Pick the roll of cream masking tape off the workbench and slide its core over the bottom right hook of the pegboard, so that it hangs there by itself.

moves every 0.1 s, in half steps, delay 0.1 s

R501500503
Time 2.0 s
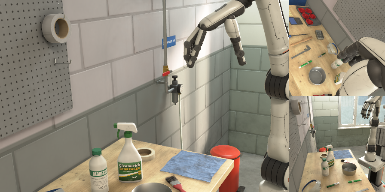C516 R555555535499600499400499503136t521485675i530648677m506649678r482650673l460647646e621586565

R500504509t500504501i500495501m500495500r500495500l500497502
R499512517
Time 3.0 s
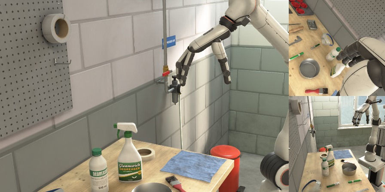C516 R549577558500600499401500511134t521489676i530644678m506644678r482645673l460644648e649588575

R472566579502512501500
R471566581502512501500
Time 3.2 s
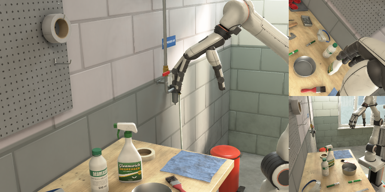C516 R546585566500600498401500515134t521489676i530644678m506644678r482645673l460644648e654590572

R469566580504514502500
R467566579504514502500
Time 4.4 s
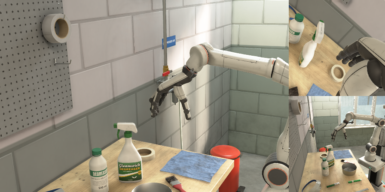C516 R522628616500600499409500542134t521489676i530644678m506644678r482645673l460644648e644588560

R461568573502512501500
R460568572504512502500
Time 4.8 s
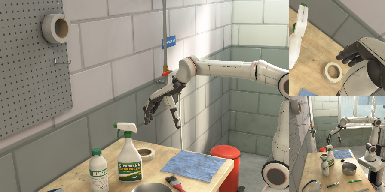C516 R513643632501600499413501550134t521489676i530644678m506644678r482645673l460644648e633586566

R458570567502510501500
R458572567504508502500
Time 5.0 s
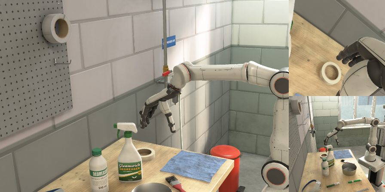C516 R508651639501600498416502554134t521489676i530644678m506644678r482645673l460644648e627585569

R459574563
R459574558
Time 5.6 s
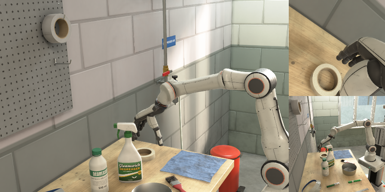C516 R495674657501600499417501556134t521489676i530644678m506644678r482645673l460644648e608588583

R485534513
R490524507
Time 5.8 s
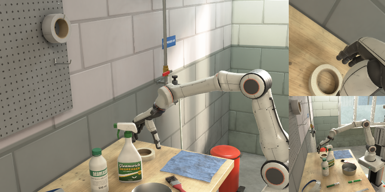C516 R493679659501600499417501556134t521489676i530644678m506644678r482645673l460644648e604590586

R494512504
hold
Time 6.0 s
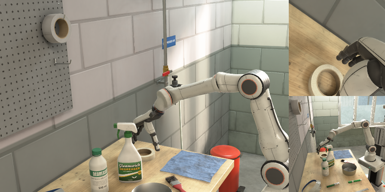C516 R492681660500600500417501556134t521489676i530644678m506644678r482645673l460644648e603590587

hold
hold
hold
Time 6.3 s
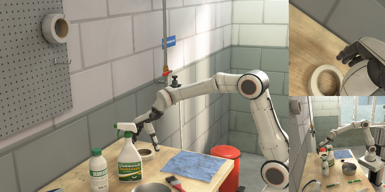C516 R491681660500600500417500556134t521489676i530644678m506644678r482645673l460644648e602591587

hold
R503498499
R503498497
hold
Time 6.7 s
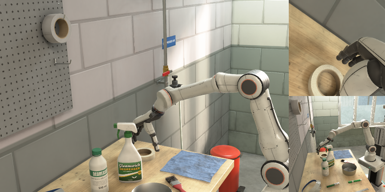C516 R492681660500600500417500556134t521489676i530644678m506644678r482645673l460644648e602590587

hold
hold
R500506500
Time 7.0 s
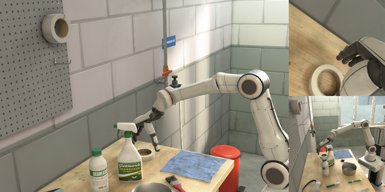C516 R492681660500600500417500556134t521489676i530644678m506644678r482645673l460644648e603590587

R498516499
R498526499
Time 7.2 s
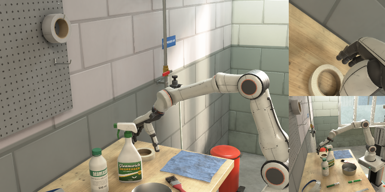C516 R491682660500600500417500556134t521489676i530644678m506644678r482645673l460644648e602590587

R498528499
R501526498
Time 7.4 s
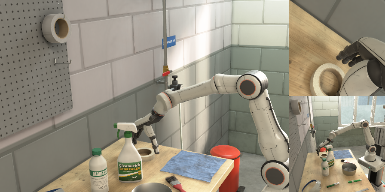C516 R491686660500600500417500556134t521489676i530644678m506644678r482645673l460644648e601591588

R503520499
R503514499
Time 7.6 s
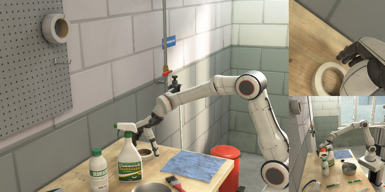C516 R491688660500600500417500556134t521489676i530644678m506644678r482645673l460644648e600591588

R501510498
R501504498
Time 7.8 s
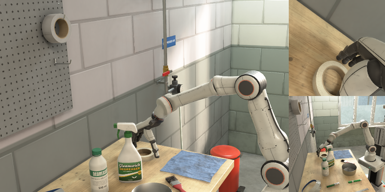C516 R491690660500600500417500556134t521489676i530644678m506644678r482645673l460644648e600591589

hold
hold
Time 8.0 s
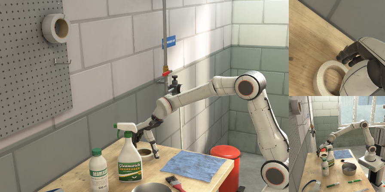C516 R491691660500600500417500556134t521489676i530644678m506644678r482645673l460644648e600592589

Rt500507500i500494500m500495500r500494500l500498501
Rt500513500i500489500m500489500r500489500l501493503
Rt500513500i500489500m500488500r500488500l501493503
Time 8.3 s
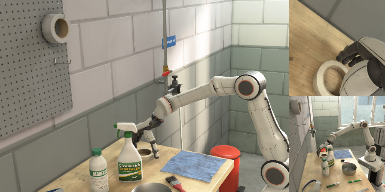C516 R491691660500600500417500556126t522493677i530640678m506642678r482641673l460643648e600592589

Rt500512500i500489500m500488500r500488500
Ri500489500m500488500r500488500l500496502
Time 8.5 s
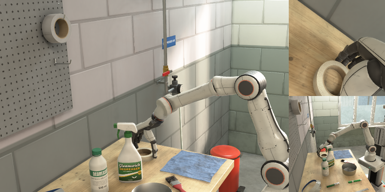C516 R491691660500600500417500556109t522502676i530632678m506633678r482633673l461637650e600592589

Ri500501500m499500500r500496500l500493503
Rt500518501i500496501m500499500l500493503
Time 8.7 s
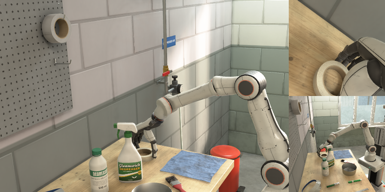C516 R491691660500600500417500556104t522502676i530628678m506629678r482625673l461636651e600592589

Rt501533499i500490501m500497500
Rt501537498i499482501m501491500
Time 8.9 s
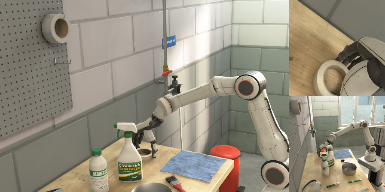C516 R491691660500600500417500556103t522506677i530631678m505632678r482627673l461630654e600592589

Rt502533497i499481500m500488499
Rt502533497i499479500m500486499r500499500l500499501
hold
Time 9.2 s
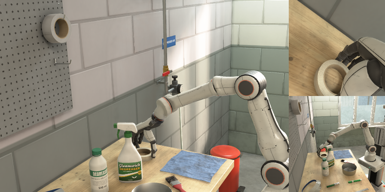C516 R491690660500600500417500556102t521509677i530631678m506633678r482628673l461629654e600592589

Rm501487499
Rr500499500
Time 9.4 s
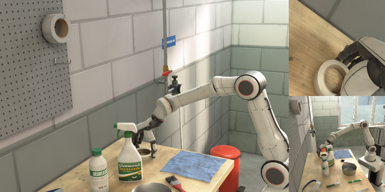C516 R491691660500600500417500556101t522509677i530631678m505632678r482627673l461628654e600592589

hold
R502490501
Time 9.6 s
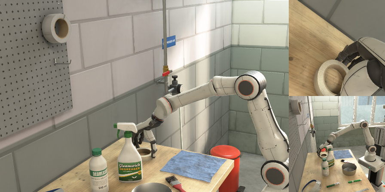C516 R491691660500600500417500556101t522509677i530631678m506632678r482627673l461626655e600592589

R502478501
R500458500
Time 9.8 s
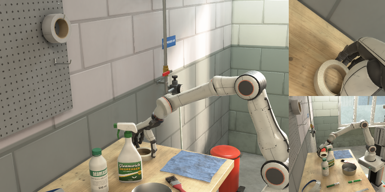C516 R491690660500600500417500556101t522509677i530631678m506632678r482627673l461626655e600592589

R501440498
R502422496
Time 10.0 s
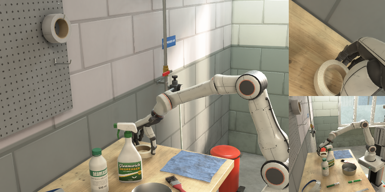C516 R491686660500600500417500556101t522509677i530631678m506632678r482627673l461626655e601591588

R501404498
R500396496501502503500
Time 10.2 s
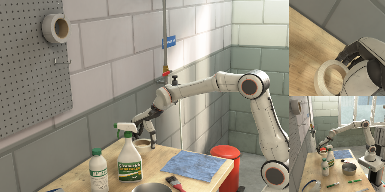C516 R491676660500600500417500556101t522509677i530631678m506632678r482627673l461626655e603590587

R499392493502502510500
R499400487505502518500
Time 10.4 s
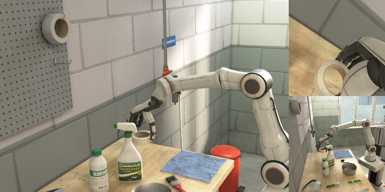C516 R491664659498600501418498557101t522509677i530631678m506632678r482627673l461626655e605589585

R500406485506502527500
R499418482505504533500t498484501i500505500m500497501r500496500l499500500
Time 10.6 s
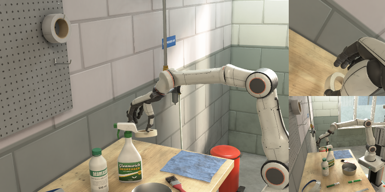C516 R490653658490599503419490557061t523535675i529613678m506622677r482626673l461626655e609588582

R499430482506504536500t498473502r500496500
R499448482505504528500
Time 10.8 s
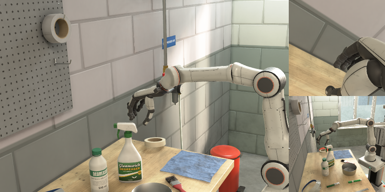C516 R489644656477597506421478558070t522527676i529616679m506621678r482624673l461625656e614587578

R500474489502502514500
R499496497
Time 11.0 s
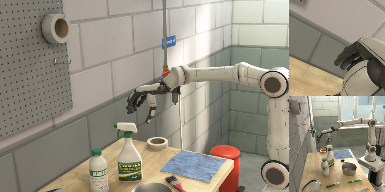C516 R488639655468594508425470558087t521513677i530621679m506622678r482623673l461624656e620586574

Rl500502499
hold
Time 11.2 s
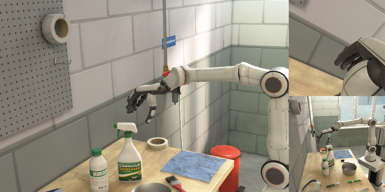C516 R488639655468594508425469558088t521512676i530621679m506622678r482623673l461624656e620586574

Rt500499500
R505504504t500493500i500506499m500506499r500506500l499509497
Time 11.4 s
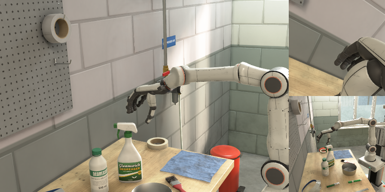C516 R488639655468594508425470558089t521512676i530621679m506622678r482623673l462621657e620586574

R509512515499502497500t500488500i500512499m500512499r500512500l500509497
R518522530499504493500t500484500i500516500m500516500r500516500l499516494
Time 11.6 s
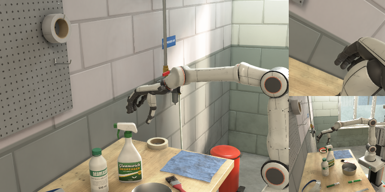C516 R489640655468595508425470558095t521508676i530625678m506625678r482626673l462624656e620586574

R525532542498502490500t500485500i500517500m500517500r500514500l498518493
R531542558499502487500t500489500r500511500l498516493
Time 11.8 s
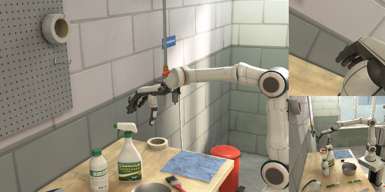C516 R491643659471596507425473560117t521497677i530636678m506636678r482637673l462630654e619586575

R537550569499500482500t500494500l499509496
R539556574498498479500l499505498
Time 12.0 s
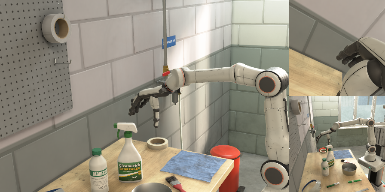C516 R495648666477597507423477560132t521490676i530644678m506644678r482643673l461639650e617586578

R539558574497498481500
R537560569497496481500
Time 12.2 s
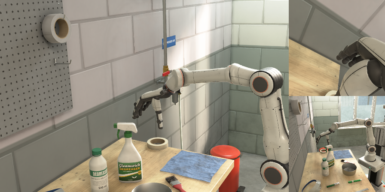C516 R499655674484599505421484559134t521489676i530644678m506644678r482645673l461642649e613587582

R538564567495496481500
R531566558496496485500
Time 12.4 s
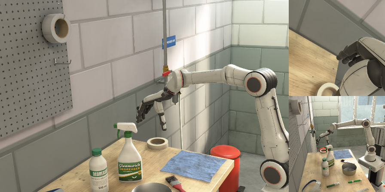C516 R504662682492600503419491558134t521489677i530644678m506644678r482645673l460643648e609589588

R524562544496494489500
R518554528499496493500
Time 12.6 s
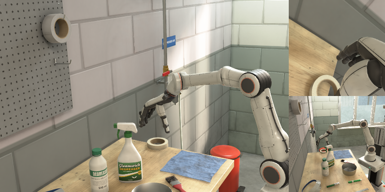C516 R506668687496600501418496557134t521489677i530644678m506644678r482645673l460643648e606591594

R512546516500498496500
R508534508
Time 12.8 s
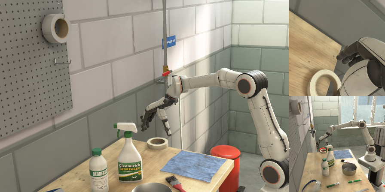C516 R509676691499600500417500556134t521489677i530644678m506644678r482645673l460643648e604593597

R504524502
R501512498
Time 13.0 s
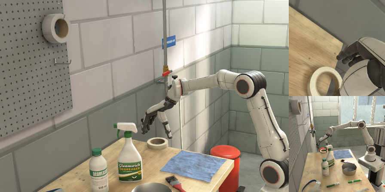C516 R509679692500600500417500555134t521489677i530644678m506644678r482645673l460643648e603594599

hold
hold
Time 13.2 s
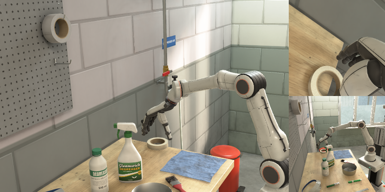C516 R509681692500600500417500555134t521489677i530644678m506644678r482645673l460643648e603594599

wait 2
R503508499
R503518499
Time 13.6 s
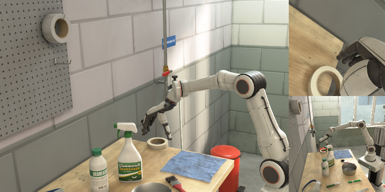C516 R509681692500600500417500555134t521489677i530644678m506644678r482645673l460643648e603594599

R503528497
R503532497
